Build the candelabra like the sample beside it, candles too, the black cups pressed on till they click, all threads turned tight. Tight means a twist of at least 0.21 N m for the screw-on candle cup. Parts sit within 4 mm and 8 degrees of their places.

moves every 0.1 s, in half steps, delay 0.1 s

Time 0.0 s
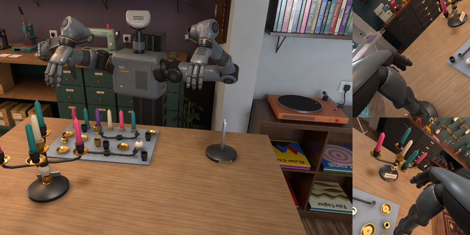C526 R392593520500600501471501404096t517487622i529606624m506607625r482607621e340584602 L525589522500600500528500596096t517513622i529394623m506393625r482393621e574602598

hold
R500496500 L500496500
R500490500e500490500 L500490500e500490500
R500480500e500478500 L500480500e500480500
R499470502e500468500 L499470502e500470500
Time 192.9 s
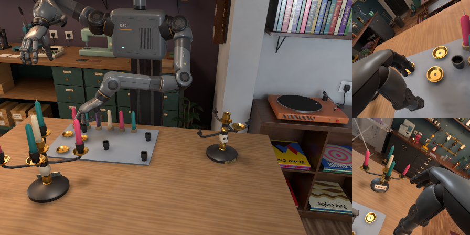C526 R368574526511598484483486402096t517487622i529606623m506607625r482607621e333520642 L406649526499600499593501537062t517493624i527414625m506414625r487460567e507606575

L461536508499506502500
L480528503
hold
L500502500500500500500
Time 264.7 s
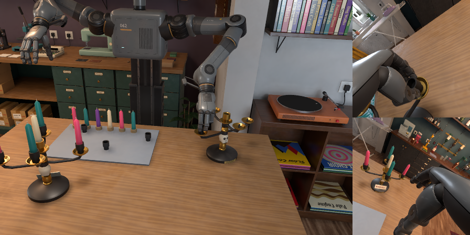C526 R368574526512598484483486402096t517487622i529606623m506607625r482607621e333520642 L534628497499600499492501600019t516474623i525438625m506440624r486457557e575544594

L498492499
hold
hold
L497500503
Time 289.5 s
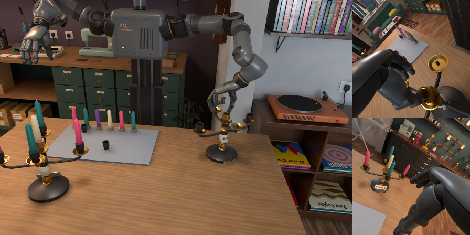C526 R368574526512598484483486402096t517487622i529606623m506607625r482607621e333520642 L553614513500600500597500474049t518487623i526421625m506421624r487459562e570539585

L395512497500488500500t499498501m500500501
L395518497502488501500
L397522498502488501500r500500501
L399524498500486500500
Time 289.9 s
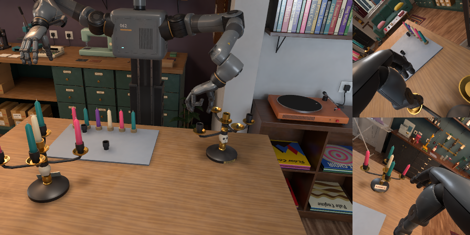C526 R368574526512598484483486402096t517487622i529606623m506607625r482607621e333520642 L530616512500600500598500482051t517487624i527420625m506420625r487459566e569538584

L399526498499486502500e485502478
L397528498499486502500
L397528498498486499500
L399530498500486500500
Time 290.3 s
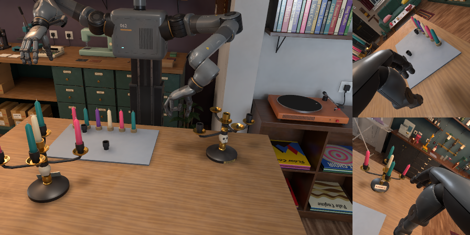C526 R368574526512598484483486402096t517487622i529606623m506607625r482607621e333520642 L508622511500600500600500492050t517487624i527420625m506420625r487459567e565539578

L399530498499486502500
L399532496499486502500e461508459
L401532497498486499500e453504454
L401532497498486499500e448504454
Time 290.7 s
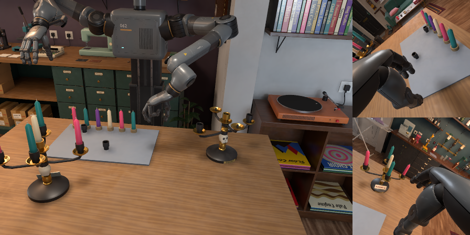C526 R368574526511598484483486402096t517487622i529606623m506607625r482607621e333520642 L486629510500600501600500503050t517487624i527420625m506420625r487459567e558542570

L399534498500486500500e442508454
L401534497500486500500e437506457
L401536497498488499500e428502458
L402536495497488501500e417500458
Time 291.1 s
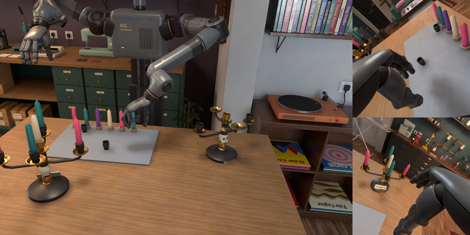C526 R368574526511598484483486402096t517487622i529606623m506607625r482607621e333520642 L462637509500600501599500514050t517487624i527420625m506420625r487459567e541543557

L404538496498488499500
L410538496498488499500
L418534497500490500500
L436530496500492500500
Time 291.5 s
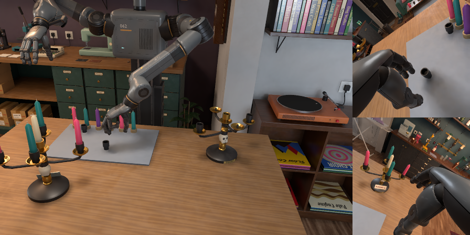C526 R368574526511598484483486402096t517487622i529606623m506607625r482607621e333521642 L443644508500600501598500521050t517487624i527420625m506420625r487459567e527544551

L455526495
L473520497497498501500
L488510498e473494497
Le485490499
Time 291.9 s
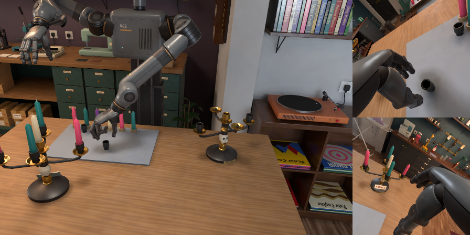C526 R368574526512598484483486402096t517487622i529606623m506607625r482607621e333520642 L432650508500600501597500525050t517487624i527420625m506420625r487459567e514546549

hold
hold
hold
hold
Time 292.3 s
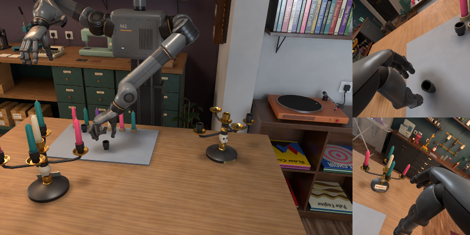C526 R368574526512598484483486402096t517487622i529606623m506607625r482607621e333521642 L432650507500600500597500525050t517487624i527420625m506420625r487459567e514546549

L502502501
L504502501
L502500501
hold
hold
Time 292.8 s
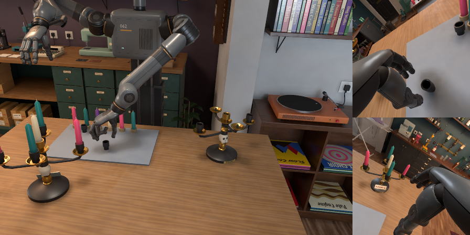C526 R368574526512598484483486402096t517487622i529606623m506607625r482607621e333521642 L432650507500600500597500525050t517487624i527420625m506420625r487459567e514546549

L498516506t500499500i500502500m500502500
L496532511t500495500i500505500m500506500
L497538516e475508498
L495534513t500496500i500505500m500506500e477506498
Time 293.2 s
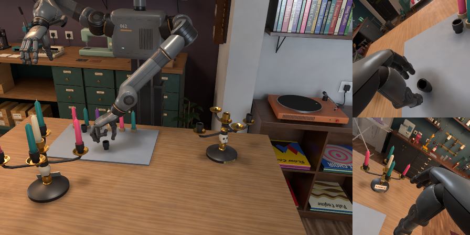C526 R368574526512598484483486402096t517487622i529606623m506607625r482607621e333521642 L432654509500600500597500525044t517484624i526423625m506424625r487459567e512547549

Re500498500 L496530511t500496500i500505500m500506500e490518499
L497526508500498500500t500496500i500505500m500506500e506532502
L499518504t500495500i500505500m500506500e512528502
L501512503t500495500i500505500m500506500
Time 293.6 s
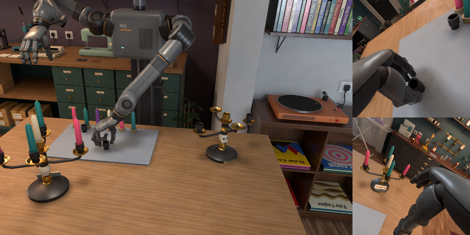C526 R368574526512598484483486402096t517487622i529606623m506607625r482607621e333520642 L431661511500600500597500525032t517479624i526429625m506431625r487459567e510551549

L499506502t500495500i500505500m500506500
Lt500494500i500505500m500506500
Lt500499500i500505500m500506500
Lt500496499i500501500m500502499
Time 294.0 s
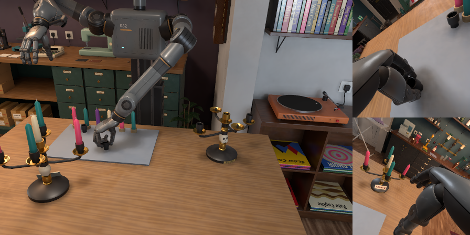C526 R368574526512598484483486402096t517487622i529606623m506607625r482607621e333520642 L431662512500600500597500526023t517475624i525434625m506437626r487459567e511554549

Lt501489497i500503499m500504497r500500498
Lt501482495i500505498m500506496r500500497
L501496498i499507498m500507497
L500490500t501484496i499508498m500509497r500500497e508500501
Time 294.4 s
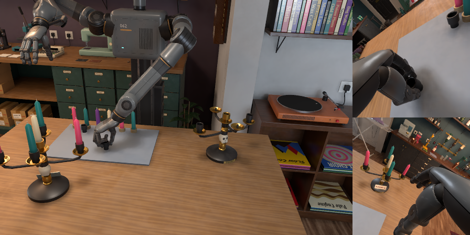C526 R368574526512598484483486402096t517487622i529606623m506607625r482607621e333520642 L431662512500600500597500526020t517473623i525435625m506438625r487459564e511554549

L499476502r500500497e523498502
L504462499t502484496r500500497e535492504
L516442497500496500500r500500497e547484504
L532428494500494500500
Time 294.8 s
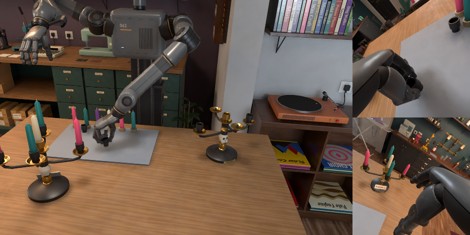C526 R368574526512598484483486402096t517487622i529606623m506607625r482607621e333520642 L431656511500600500597500526020t517473623i525435625m506438625r487459561e515553549

L553426493500490500500r500499497
L571428491500486500500
L584438489500484500500
L589444487500484500500r500499499
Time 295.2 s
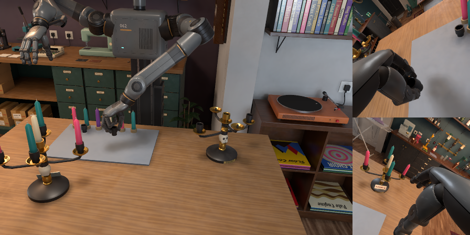C526 R368574526512598484483486402096t517487622i529606623m506607625r482607621e333520642 L444640510500600500594500535020t517473623i525435625m506438625r487458557e530544552

L592452486500484500500
L595458485503484499500e558456540
L596462485503482499500e553456542
L598464486501482498500e554464546
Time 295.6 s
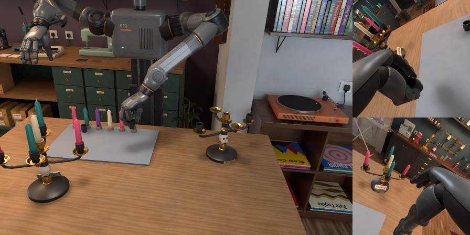C526 R368574526512598484483486402096t517487622i529606623m506607625r482607621e333520642 L464630506500600500589500546020t517473623i525435625m506438625r486457557e545535561

L600466487501482498500e554472551
L598468486500482500500e550480551
L600468482500482500500e547484553
L601472485501482498500e542488551
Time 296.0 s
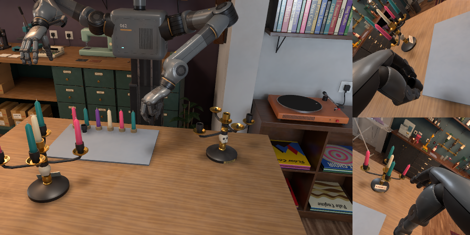C526 R368574526512598484483486402096t517487622i529606623m506607625r482607621e333520642 L486623504499600499582501558020t517473623i525435625m506438625r486457557e557529571

L601472485501482498500e538492549
L601474485500482500500e534496548
L602474483500480500500
L601476485503480499500
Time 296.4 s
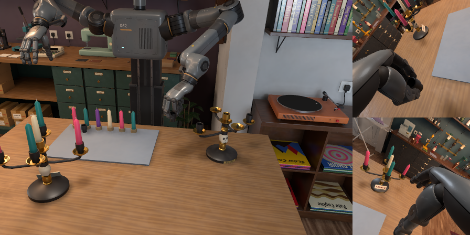C526 R368574526512598484483486402096t517487622i529606623m506607625r482607621e333520642 L508617500500600500573501569020t517473623i525435625m506438625r486457557e565527583

L603478483503482499500
L603480483500482500500
L602480483500482500500
L603480483500482500500
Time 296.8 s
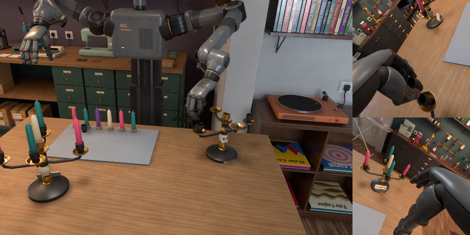C526 R368574526512598484483486402096t517487622i529606623m506607625r482607621e333520642 L530613497500600500562500578020t517473623i525435625m506438625r486457557e571528591

L603482483500482500500
L603486485501484498500e504498512
L603486485499486497500e501498503
L600490487500486500500e500502500
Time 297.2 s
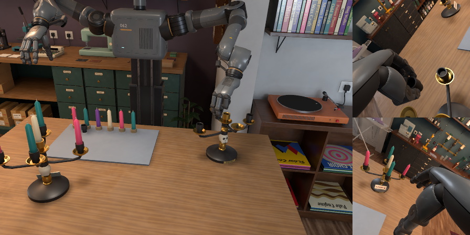C526 R368574526512598484483486402096t517487622i529606623m506607625r482607621e333520642 L553609494500600500552500585020t517473623i525435625m506438625r486457557e573528596

L591498488500486500500e499506496
L575504491500488500500
L551514495
L528520499501496498500
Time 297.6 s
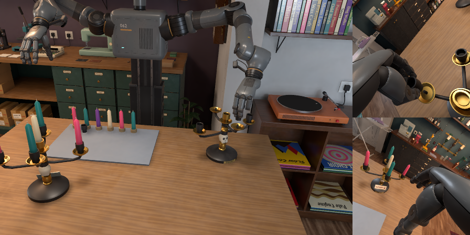C526 R368574526511598484483486402096t517487622i529606623m506607625r482607621e333520642 L572610492499600500544500590020t517473623i525435625m506438625r486457557e572530594

L510514501
L502504501
hold
hold
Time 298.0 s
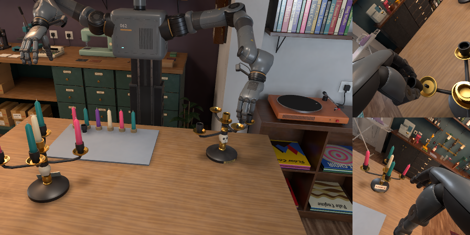C526 R368574526512598484483486402096t517487622i529606623m506607625r482607621e333520642 L573612492500600500543500590020t517473623i525435625m506438625r486457557e572531594

hold
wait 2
L497498501
hold
hold
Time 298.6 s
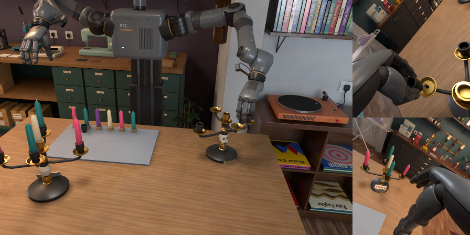C526 R368574526512598484483486402096t517487622i529606623m506607625r482607621e333520642 L573612492500600500543499590020t517473623i525435625m506438625r486457557e572530594

hold
L490504503497500503500t504475492i499514496m500513494
L483510507496500505500t505463484i498520492m500519490
L485516507497500503500t505462484m500519490
L494520504t505461483i498521492m500520490
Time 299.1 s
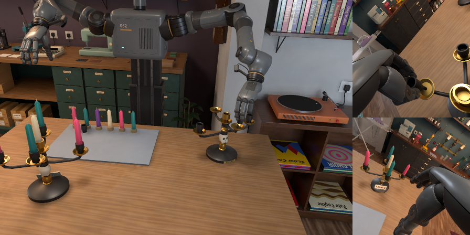C526 R368574526512598484483486402096t517487622i529606623m506607625r482607621e333520642 L571613493498600499543502590019t517473623i525436625m506438625r486457557e573531595

L497522501
L500522500
L500520500
L500518500
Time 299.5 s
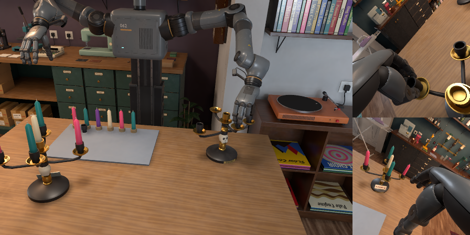C526 R368574526512598484483486402096t517487622i529606623m506607625r482607621e333520642 L570617493498600498543502590019t516472623i525436625m506438625r486457557e573532594

L500520500
L500526500
L500530500
L502534501
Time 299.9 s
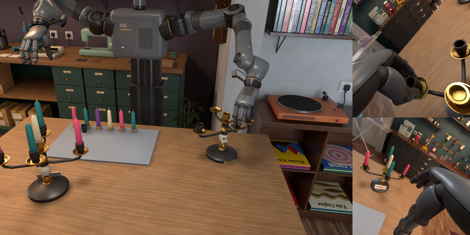C526 R368573527512598484483486403096t517487622i529606623m506607625r482607621e333520642 L570618493498600497543504590018t516473623i525436624m506439625r486457557e573533593

L502532501
L504530501504500501500
L504530501
hold
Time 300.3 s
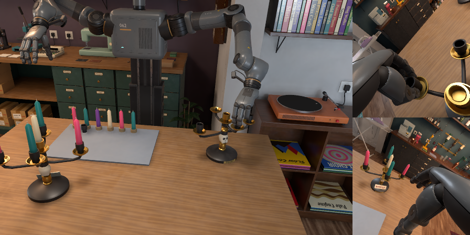C526 R368574527512598484483486403096t517487622i529606623m506607625r482607621e333520642 L570619493498600496543504590018t516473623i525436624m506439624r486457557e572533593

Lt506459480m500520490
L504532501t506457479
L504536501i498521492m500521490
L502538501m500521489
L501538503
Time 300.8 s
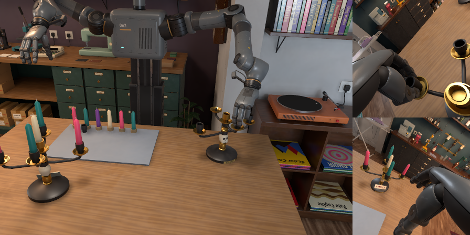C526 R368573527512598484483486403096t517487622i529606623m506607625r482607621e333520642 L570619493498600496542504590018t516472623i525436624m506439624r486457557e572533592

hold
L504538501
hold
hold
hold
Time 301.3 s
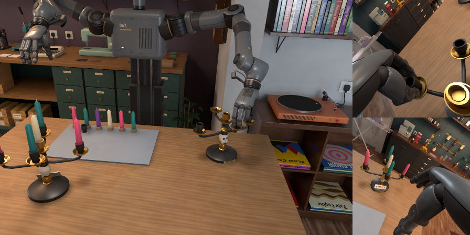C526 R367573527512598484483486403096t517487622i529606623m506607625r482607621e333520642 L570619493498600496542504590018t516473623i525436624m506439624r486457557e572533592

L504524501
L504510501
L504502501
L502494501
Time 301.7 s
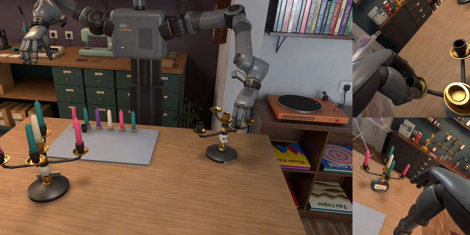C526 R368574526512598484483486402096t517487622i529606623m506607625r482607621e333520642 L570619493498600498543503590018t517473623i525436624m506439624r486457557e573533593

L502492501
hold
hold
L504496501e498494495
L504500501
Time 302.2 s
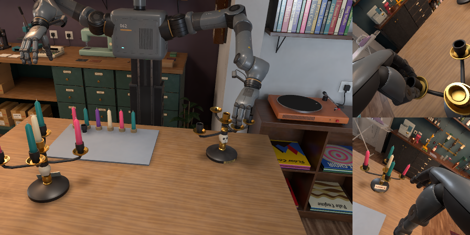C526 R368574526512598484483486402096t517487622i529606623m506607625r482607621e333520642 L570619493498600498543503590018t517472623i525436625m506439624r486457557e573532593

L506500502
hold
L508500503
hold
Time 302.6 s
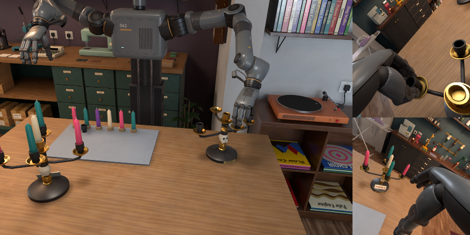C526 R368574526512598484483486402096t517487622i529606623m506607625r482607621e333520642 L570619493498600498543503590018t517472623i525436625m506439624r486457557e572532593

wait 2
Le506512506
Le510520514
Le511522512
Le509520512
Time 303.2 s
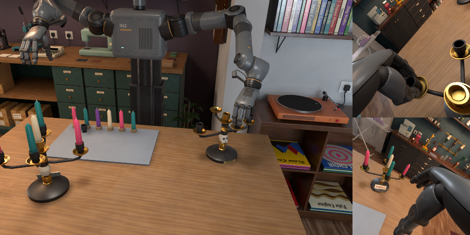C526 R368574526512598484483486402096t517487622i529606623m506607625r482607621e333520642 L570619493498600498543503590018t517472623i525436625m506439624r486457557e574534594

Le507518509
Le508520513
Le509522512
Le507522509
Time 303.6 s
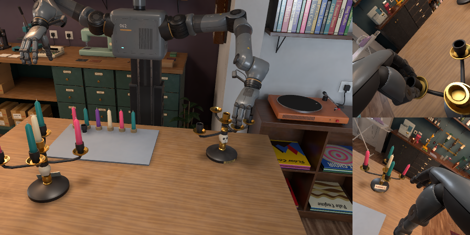C526 R368574526512598484483486402096t517487622i529606623m506607625r482607621e333520642 L570619493497600498543503590018t517472623i525436625m506439624r486457557e575538597

Le506522506
Le506522513
Le507526511
Le506528513
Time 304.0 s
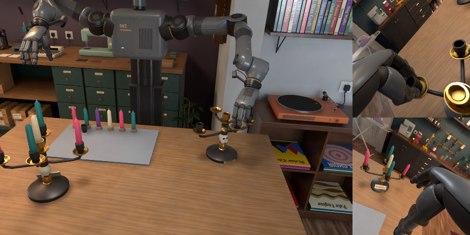C526 R368574526512598484483486402096t517487622i529606623m506607625r482607621e333520642 L570619493498600498543503590018t517472623i525436625m506439624r486457557e577545599

Le506528508
Le505532510
Re500502500 L509498503e504538512
Le502544511
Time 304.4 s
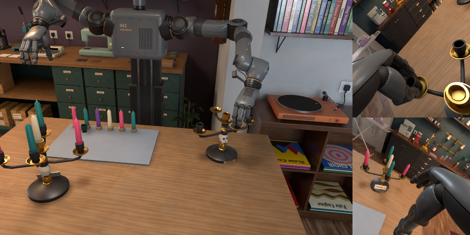C526 R368574526512598484483486402096t517487622i529606623m506607625r482607621e333520642 L570619493497600498543503590018t517472623i525436625m506439624r486457557e578549601

Le501548509
Le499546508
L509498503
hold
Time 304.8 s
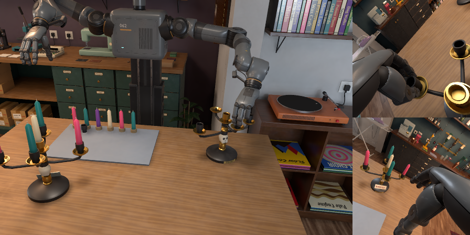C526 R368574526512598484483486402096t517487622i529606623m506607625r482607621e333520642 L570619493497600498543503590018t517472623i525435625m506439624r486457557e578559603

hold
hold
L504500501500500500500
hold
hold
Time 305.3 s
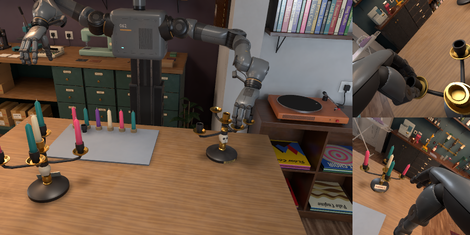C526 R368574526512598484483486402096t517487622i529606623m506607625r482607621e333520642 L570619493497600498543503590018t517472623i525436625m506439624r486457557e578560603

hold
L508500503t503469488i499516494m500516492
L511500504t501490498i500505499m500505498
L511498504501498498500t500501500i500499500m500499500
L509496503t500501500i500499500
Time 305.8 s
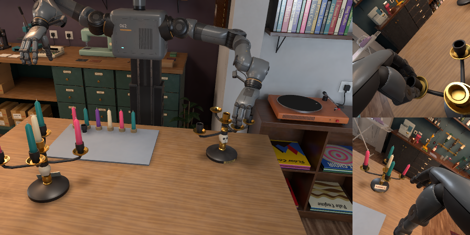C526 R368574526512598484483486402096t517487622i529606623m506607625r482607621e333520642 L570619493497600498543503590019t517472623i525435625m506438625r486457557e578560603

L501484504501500498500t500502500i500499500m500499500
L487474508t500503499i500500499m500499499
L456476516500506500500t500506500i500497499m500494499r500501502
L426486525500512500500t500509500i501490499m500489499r500501505
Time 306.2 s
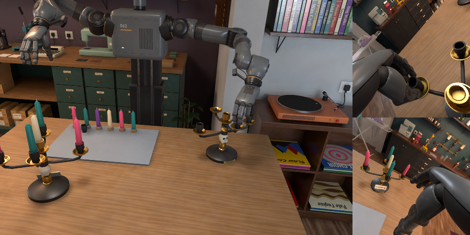C526 R369574525511598484483486402096t517487622i529606623m506607625r482607621e333520642 L569615494498600498543503590027t517475623i525432625m506432625r486457557e579557605

L405496530501516498500t500511500i501487500m500484498r500502506
R495500502 L396502531501518498500t500508500i501492500m500490500r500501506
L395508529500520500500m500496500r500501505
L396510529502522501500m500501501e498502493
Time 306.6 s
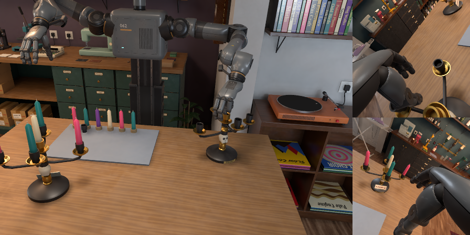C526 R368574526512598484483486402096t517487622i529606623m506607625r482607621e333520642 L548615500499600498554502584050t517486623i527420625m506418624r487460564e579555607

L396512531502522501500
L396510531499522502500
L396512531499522502500
R502500501 L398512532500522500500
